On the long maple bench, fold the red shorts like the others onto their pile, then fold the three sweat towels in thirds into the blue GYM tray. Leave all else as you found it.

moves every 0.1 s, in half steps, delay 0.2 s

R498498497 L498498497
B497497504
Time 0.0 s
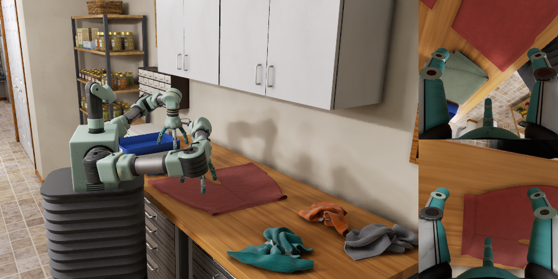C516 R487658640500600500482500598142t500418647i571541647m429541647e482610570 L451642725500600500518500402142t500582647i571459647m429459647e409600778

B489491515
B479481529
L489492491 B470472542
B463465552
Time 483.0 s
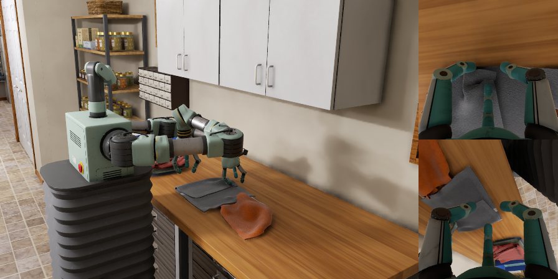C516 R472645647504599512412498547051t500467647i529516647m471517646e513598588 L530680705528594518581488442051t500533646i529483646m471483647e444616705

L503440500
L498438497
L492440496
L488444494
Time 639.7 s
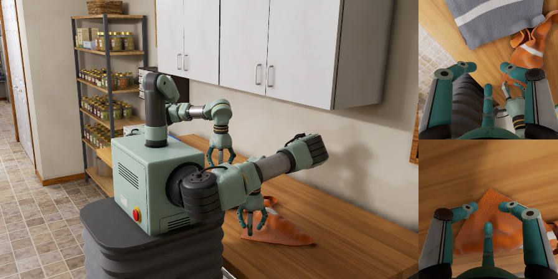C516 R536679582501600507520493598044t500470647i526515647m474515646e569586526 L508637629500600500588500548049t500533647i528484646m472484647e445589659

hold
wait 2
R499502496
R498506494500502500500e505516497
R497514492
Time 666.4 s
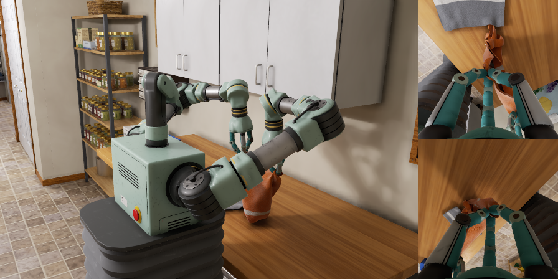C516 R555617572512599508417514445003t500495648i512504648m495509647e569556500 L529615612511599508583486555000t500508647i506494647m493496647e466567648

R501498494 L501498494 B499503499
R503498493 L501498494 B499504499
R503498493 L501498492 B499505498
R504496492500498500500 L503496491 B500506497
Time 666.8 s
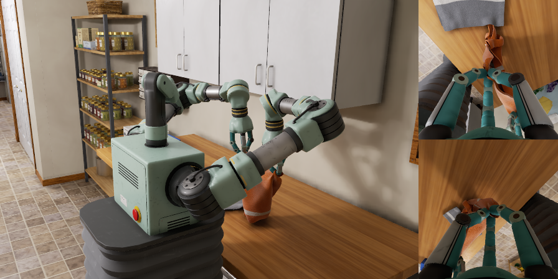C516 R555617572512599508417514446003t500495648i512504648m495509647e568556500 L529615612511599508583487555000t500508647i506494647m493496647e466567648

R506498491 L503498491500498500500 B499507497
R508498490 L505498489 B499508497
R508498490 L506498488500498500500 B499508497
R508496490500498500500 L505496487 B499509497
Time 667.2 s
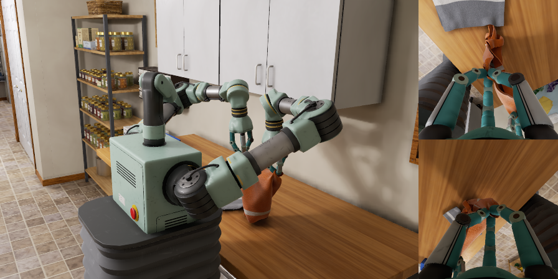C516 R555617572512599508417514446003t500495648i512504648m495509647e567557499 L529615612511599507583487555000t500508647i506494647m493496647e467567649

R509496489 L507496485500498500500 B498510496
R510498486500498500500 L507496485 B498510495
R510498486 L507498485500498500500 B499511495
R511498485500498500500 L509498484502498499500 B499512496
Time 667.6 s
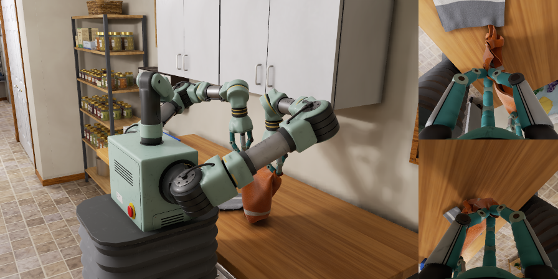C516 R555617572511599508417514446003t500495648i512504648m495509647e565557499 L529615612511599507583487554000t500508647i506494647m493496647e467567651

R512498486 L510498483 B498513495
R512498486500498500500 L510498483499498498500 B498513495
R513496484499496498500 L509496482499496498500 B498513494
R513496484 L509496482 B498514494
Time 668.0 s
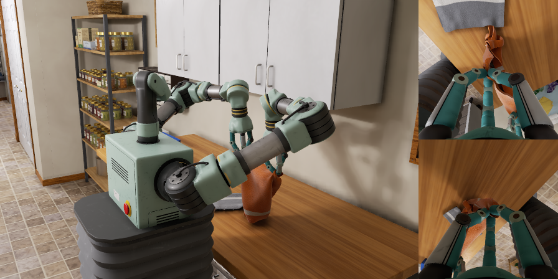C516 R555617572511599508417514446003t500495648i512504648m495509647e562557499 L529615612511599508583486554000t500508647i506494647m493496647e469566653

R515496483500498500500 L511498480 B498515494
R515498483500498500500 L511498480500498500500 B498515494
R517498483500498500500 L511498480 B497515494
R517498483500496500500 L512498479500496500500 B497516494
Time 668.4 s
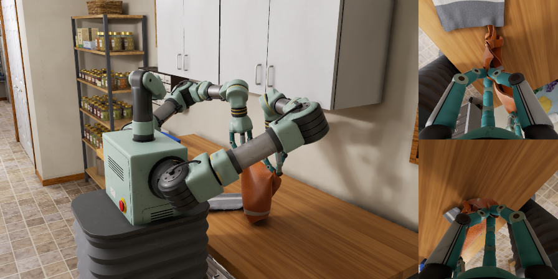C516 R555617572512599508417514446003t500495648i512504648m495509647e558558498 L529615612512599508583486554000t500508647i506494647m493496647e470566655

R516496481 L511498478 B498517493
R516496481500496500500 L512498479500496500500 B498517493
R516498481 L512498479 B498517493
R518498480500498500500 L514498478500496500500 B498517493
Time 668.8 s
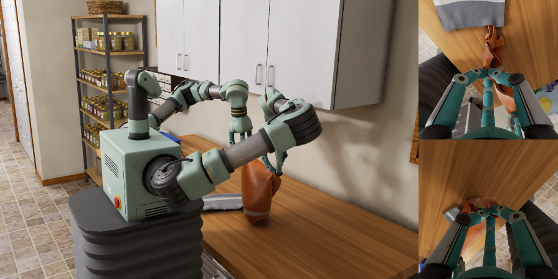C516 R555617572511599508417514446003t500495648i512504648m495509647e553558498 L528615612512599508583486554000t500508647i506494647m493496647e472566657

R516498481502496499500 L513498476 B498517493
R518496480 L513498476500496500500 B497517493
R518496480500496500500 L512496479 B497517493
R516496481 L511496478 B497517493
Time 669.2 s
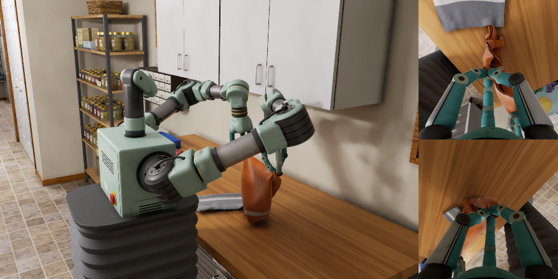C516 R555617573511599508417514446003t500495648i512504648m495509647e548559497 L529615612511599508583486555000t500508647i506494647m493496647e474565659

R516498481499498498500 L512496479500498500500 B498517493
R517498483499498498500 L512498479500496500500 B498517493
R517498483500496500500 L513498481 B498517493
R517498483 L512498479500496500500 B497517493
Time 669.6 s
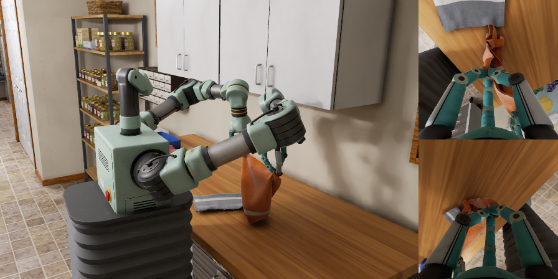C516 R555617572512599508417514446003t500495648i512504648m495509647e543560497 L528615612511599507583487554000t500508647i506494647m493496647e475565660

R516498481500496500500 L512498479 B497517494
R513496481 L510498479500496497500 B498516494
R513496484 L511498480 B498516493
R516498484500498500500 L512498482 B498516493
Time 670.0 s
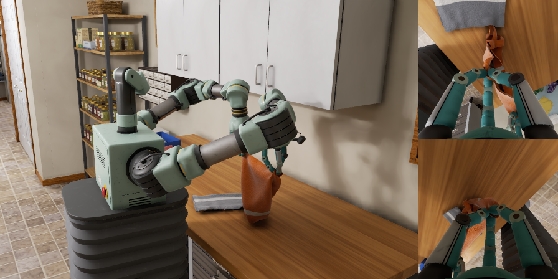C516 R555617572512599508417514445003t500495648i512504648m495509647e537560498 L528615612511599508583487555000t500508647i506494647m493496647e476565661

R516498484500496500500 L512498482500498500500 B498515494
R514498485 L510496483 B498514494
R514496485 L509496482500496500500e517510479 B498514494
R513496484500498500500 L509496482e515510480 B498514495
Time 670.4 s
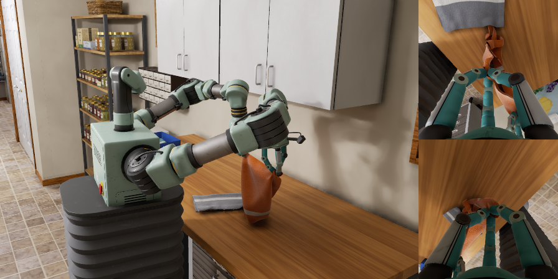C516 R555617573512599508417514445003t500495648i512504648m495509647e532561499 L529615612512599508583486554000t500508647i506494647m493496647e477565662

R512496486 L509498484 B498513495
R511498488500498500500 L508498487500498500500 B498513495
R509496489500498500500 L508496487 B498512495
R509498489 L506498488500498500500 B498511495
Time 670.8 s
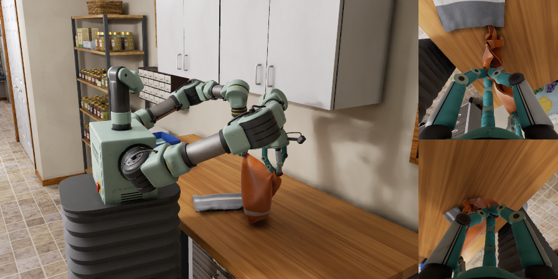C516 R555617572511599508417514446003t500495648i512504648m495509647e528562500 L529615612511599508583486554000t500508647i506494647m493496647e478565662

R509496491499498498500 L505498487499498498500 B499510496
R509498489 L505498487 B499510496
R509496491500498500500 L505498489500498500500 B499509496
R507498493500498500500 L504498492500498500500 B498508497
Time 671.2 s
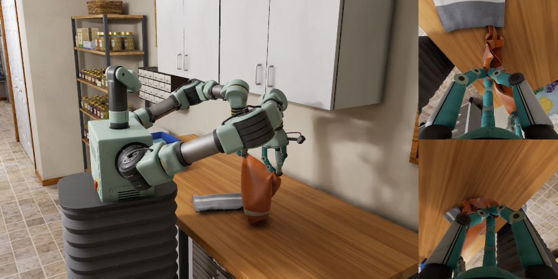C516 R555617572512599508417514446003t500495648i512504648m495509647e524562501 L528615612511599508583486555000t500508647i506494647m493496647e478565663

R503496493 L501496492 B499508497
R503498493500498500500 L503496493 B499507497
R504496495 L501496494 B499506497
R504498495 L502498496 B499505498
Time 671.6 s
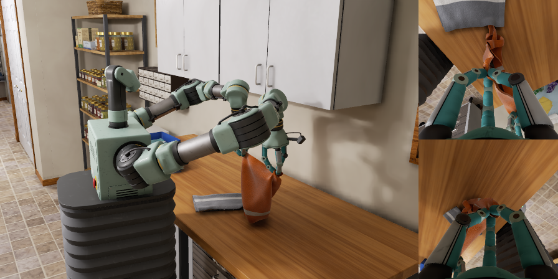C516 R555617572512599508417514446003t500495648i512504648m495509647e521563503 L528615612511599508583486555000t500508647i506494647m493496647e478565663

L501498494500498500500 B500504499
R500496497 B500503499
L499498498
B499501499
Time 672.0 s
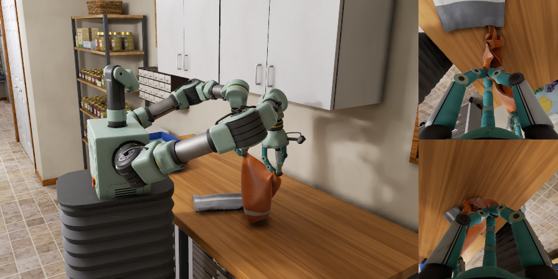C516 R555617572511599508417514446003t500495648i512504648m495509647e519563503 L528615612511599507583486555000t500508647i506494647m493496647e479565663

hold
hold
hold
R497498502
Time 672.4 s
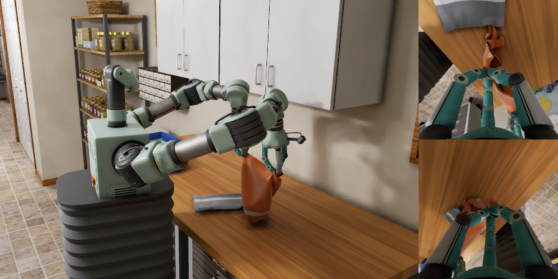C516 R555617572511599508417514446003t500495648i512504648m495509647e519563503 L528615612511599508582486555000t500508647i506494647m493496647e479565663

hold
hold
hold
hold
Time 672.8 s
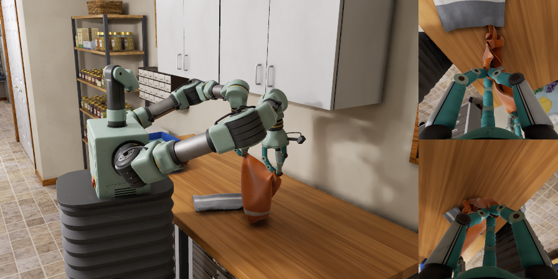C516 R555617572511599508417514446003t500495648i512504648m495509647e519563503 L529615612511599508582486555000t500508647i506494647m493496647e479565663

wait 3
R488494501500506500500 L499494506500506500500
R478490500503512500500 L500490510501514502500
R464486498504522499500 L501484516503522500500
R457482498507528500500 L501480519503528500500
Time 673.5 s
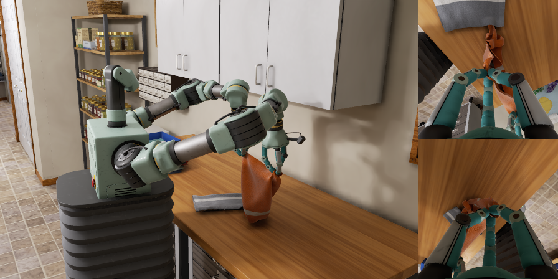C516 R555617572511599508417514446003t500495648i512504648m495509647e519563503 L528615612511599508583486555000t500508647i506494647m493496647e478565663

R451480500507532500500 L504478519504532502500
R451478503506534501500 L505480521504534502500
R450480505506534501500 L505480521504534502500
R451480507506532501500 L506480523504534502500
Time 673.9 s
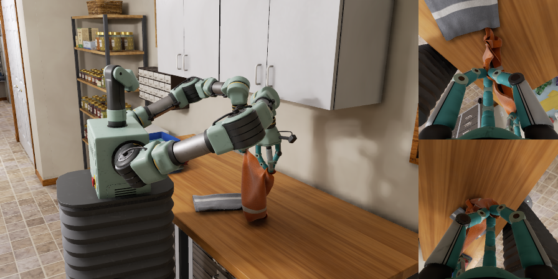C516 R548614572513599510409516462003t500495648i512504648m495509647e517562500 L530612615511599507591487539000t500508647i507494647m494496647e477563664

R452480509506532501500 L505480521504532502500
R452480512507532500500 L504480519504532502500
R452480512507532500500 L502480520504532502500
R453480513507532500500 L502480520504534502500
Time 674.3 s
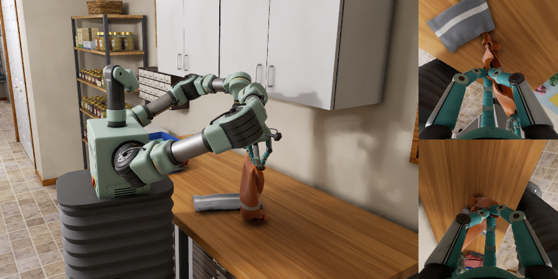C516 R540612572515598510403516480003t500495648i512504648m496509646e515561498 L531609618511599507597487520000t500508647i507494647m494495647e475560664

R451480514507534503500 L504480519504534502500
R453480516507534503500 L504482519504534502500
R452480522508532501500 L504482519504532502500
R451480524508532501500 L504482519504532502500
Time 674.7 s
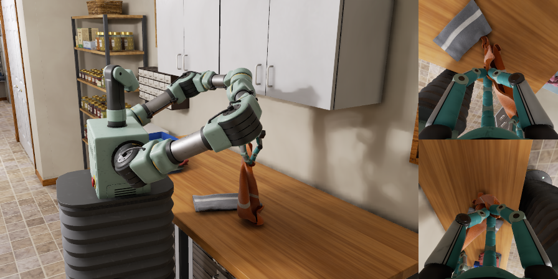C516 R531608575517598512402517505003t500495648i513503648m496509646e515559499 L533605622511599508599489496000t500508647i507494647m494495647e473557665

R450480530508532501500 L504482519504532502500m526517478
R450480533508532501500 L504482519503534500500
R450480540508532501500 L504482519503534500500
R449480543508532501500 L504482519504534502500
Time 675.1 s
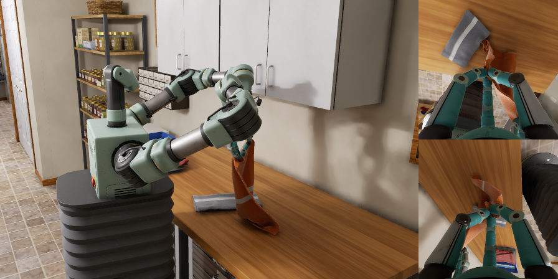C516 R522605579519597513405515526003t500495648i513503648m496509646e514556502 L534602626511599508596491475000t500508647i507494647m494495647e472555664

R450480544508532501500 L505484518504532502500
R453480545511532502500 L504484517504532502500
R456482545511532502500 L502484513506532501500
R459482546509532503500e496478554 L499484513506534501500
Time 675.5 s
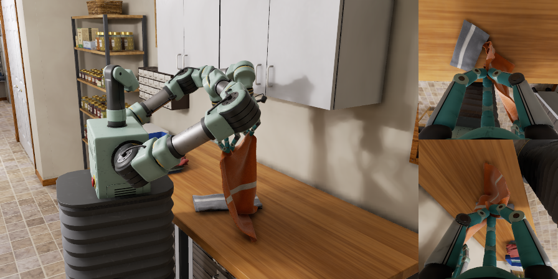C516 R513601586521597514412512546003t500495648i513503648m497509646e515552510 L536600629511599507588493454000t500508647i507494647m494495647e471553664

R462484546508532501500 L498486511504534502500
R463484548511532502500m521480480 L498486511504534502500
R463484548511532502500 L499486508504532502500
R465484548511532502500 L499488508504532502500
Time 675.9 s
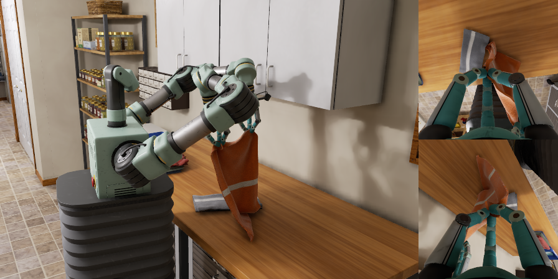C516 R506598595523596515424508564003t500495648i513503648m497509646e514548520 L537597632512599508576496436000t500508647i507494647m494494647e470551664

R465484548511532502500 L499488508504532502500
R467486550511532502500 L499488508504534502500
R468486552512532504500 L497488507504534502500
R469486553512532504500 L498488504504534502500
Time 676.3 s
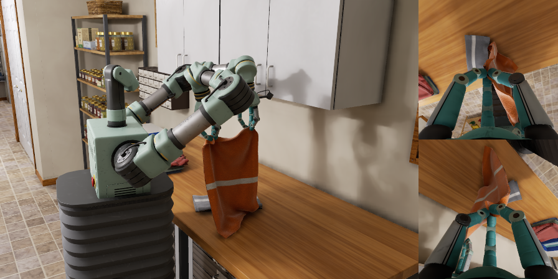C516 R500596604525595517439502579003t500495648i513502648m497509646e512544530 L537595633512599508561499421000t500508647i506494647m495494647e469550663

R470488555511532502500 L498488504504532502500
R472488554511530502500 L498490504504532502500
R476490546508526501500 L497492502504526502500
R482490534508520501500 L496494501503520500500
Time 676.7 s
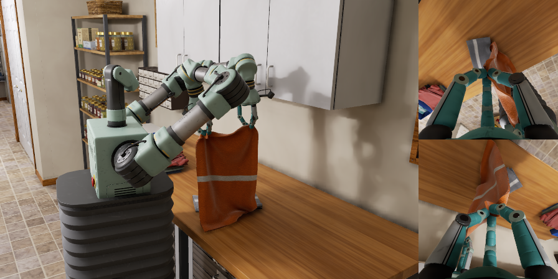C516 R495594613526595518455495589003t500495648i513502648m497509646e509542541 L537594635512599508544502410000t500508647i506494647m495494647e469549663

R489494520
L497496500500504500500
hold
hold
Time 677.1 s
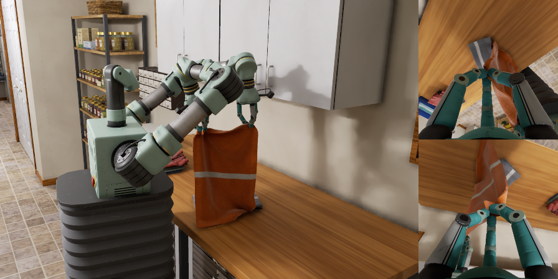C516 R491592622528594519470490595003t500495648i514502648m497509646e507541549 L537592635512599508529504404000t500508647i506494647m495494647e468548662

hold
hold
hold
R497496500 L494498499
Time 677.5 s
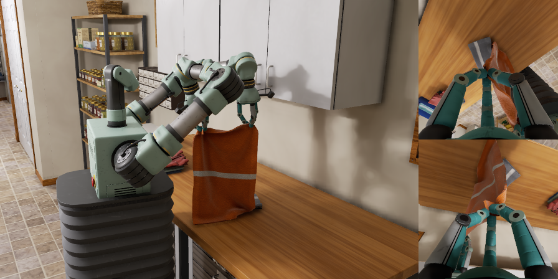C516 R491592622528594519470490595003t500495648i514502648m497509646e507541549 L537592635512599508529504404000t500508647i506494647m495494647e468548662

R500496500
L496498501
hold
R497498500
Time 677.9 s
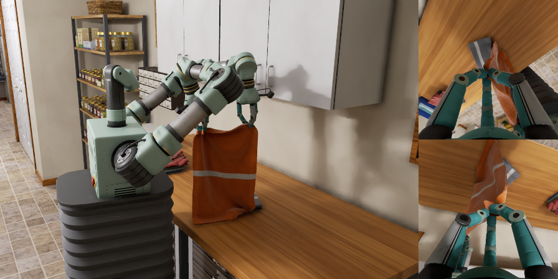C516 R491592622528594519470490595003t500495648i514502648m497509646e507541549 L537592635512599508529504404000t500508647i506494647m495494647e468548662

L496498498
hold
hold
hold
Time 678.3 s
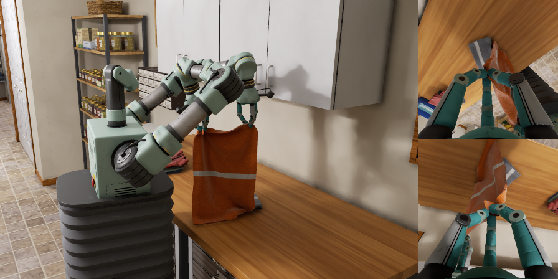C516 R491592622528594519470490595003t500495648i514502648m497509646e507541549 L537592636512599508529504404000t500508647i506494647m495494647e468548663

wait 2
R492496506497500500500 L493498505500502500500
R488494514 L488496514
R482490527496500501500 L480496524497502500500
R477488538494500502500 L476494532494502499500
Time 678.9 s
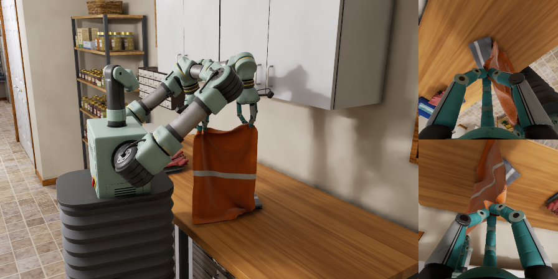C516 R491592623528594518470491595003t500495648i514502648m497509646e506541550 L537592636511599508528504404000t500508647i506494647m495494647e468548663

R476490543493498500500 L476496536494502499500
R478490545493498500500 L477496538494502499500
R479492544494498502500 L481498535496504501500
R480494541494500502500 L481498533497504500500
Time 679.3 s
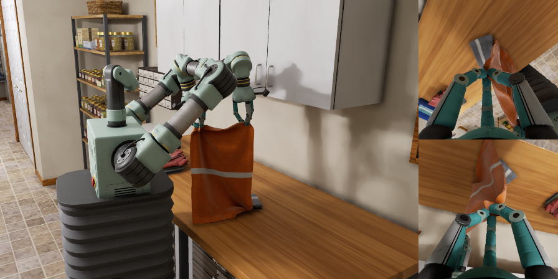C516 R487591629528595515469494595003t500495648i514502648m497509646e502539557 L533592642512599505527501404000t500508647i506494647m495494647e465548670

R481496540494500502500 L486498532497504500500
R483496539496500501500 L486498532497502500500
R483496541496500501500 L486500532497502500500
R484498543496500501500 L486502532496502498500
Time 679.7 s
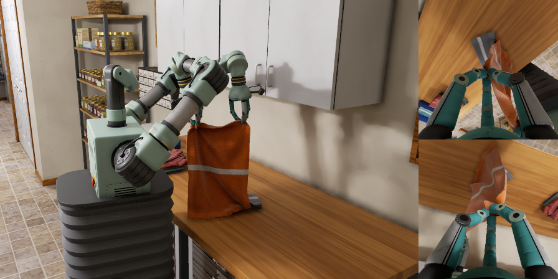C516 R484590638526596510469498595003t500495648i514502648m498509646e496538566 L530592649513599502525499403000t500508647i506494647m495494647e461549676

R484498543494500502500 L488502532494504499500
R485498542494498502500 L490502531
R490498534 L491502526497504500500
R492498523498500501500 L493502517
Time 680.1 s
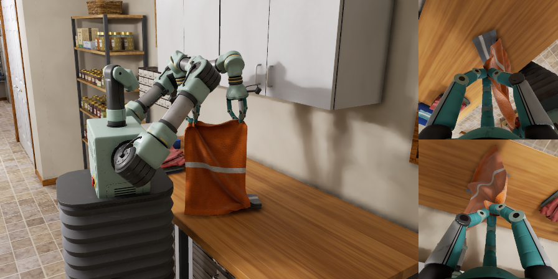C516 R481590647526596506469502595003t500495648i514502648m498509646e490539575 L528593655513599498523495403000t500508647i506494647m495494647e457550682

R495496511
R498496501500500500500
hold
hold
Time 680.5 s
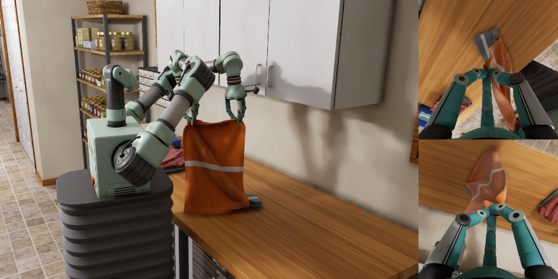C516 R480590651525597505469503595003t500495648i514502648m498509646e485539581 L527593659513599497522494403000t500508647i506494647m495494647e455551685

L498498497
hold
hold
hold
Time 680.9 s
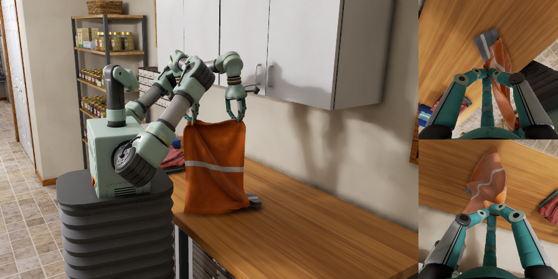C516 R480590651525597505468504595003t500495648i514502648m498509646e485539581 L527593659513599498522495403000t500508647i506494647m495494647e455551685

hold
hold
hold
L499496496
R498496494 L500496493
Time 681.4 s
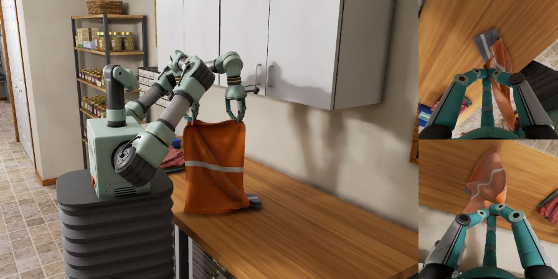C516 R480590651525597505468504595003t500495648i514502648m498509646e485539581 L527594659513599497522495403000t500508647i506494647m495494647e455551685

R500496493 L500498490 B500502501
R502496486500502500500 L504498485 B500504502
R504498485 L505498482500502500500 B500505503
R506498481 L508498480 B499506504
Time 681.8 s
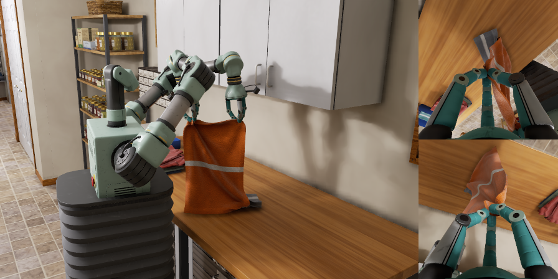C516 R480590651525597505468503595003t500495648i514502648m498509646e485539581 L527593659513599498522495403000t500508647i506494647m495494647e455551685

R512498475500502500500 L511498473500502500500 B499508505
R513496469 L514496464500504500500 B500510506
R516498467500504500500 L516496460 B500511507
R519498465 L519498457500504500500 B499512508
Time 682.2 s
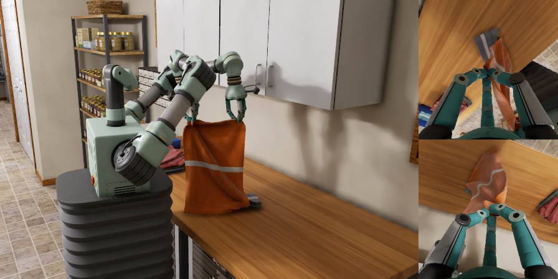C516 R480590651525597505468504595003t500495648i514502648m498509646e486539582 L527594659513599498522495403000t500508647i506494647m495494647e455551686

R520498462500504500500 L520498455500504500500 B499513508
R519496457500504500500 L520496452499504498500 B499514508
R520496455500504500500 L521496449499504498500 B499515509
R523498452500506500500 L524498447500504500500 B499515510
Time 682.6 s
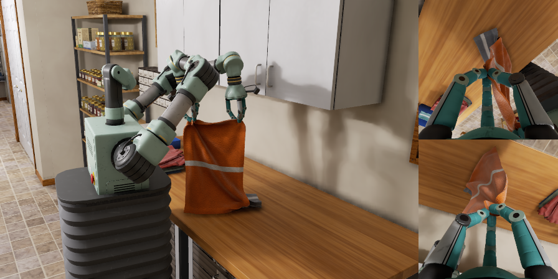C516 R480590652525597505468504595003t500495648i514502648m498509646e488538583 L527594659513599497522495403000t500508647i506494647m495494647e455551686

R523498452 L524498444500504500500 B499516510
R525498451500506500500 L526498443500506500500 B499516510
R525496451 L526498443 B499517510
R525496451500506500500 L524498444502506499500 B499517511
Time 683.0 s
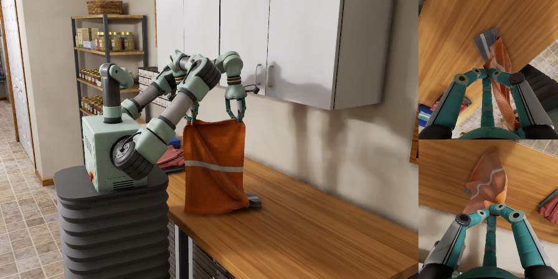C516 R479590652525597505468503595003t500495648i514502648m498509646e490537584 L527593659513599497522494403000t500508647i506494647m495494647e455551685

R525498451 L524498444 B499516510
R524498454498504501500 L523496445499504498500 B499515510
R524498454500504500500 L523498445499504498500 B499515510
R522496455500506500500 L522498448500504500500 B499515509
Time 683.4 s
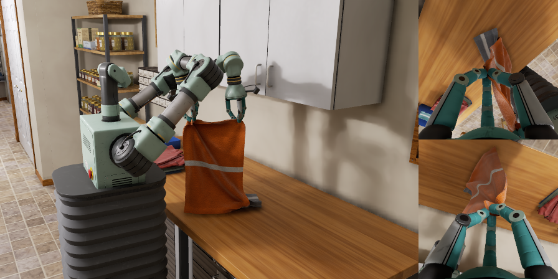C516 R479590652525597505468503595003t500495648i514502648m498509646e492537584 L527593659513599498522495403000t500508647i506494647m495494647e454551683

R520498459 L521498454500504500500 B500514508
R517498461500504500500 L518498456500504500500 B500513508
R518498466500504500500 L517498461500504500500 B499512508
R514496468 L515500463500504500500 B499511507
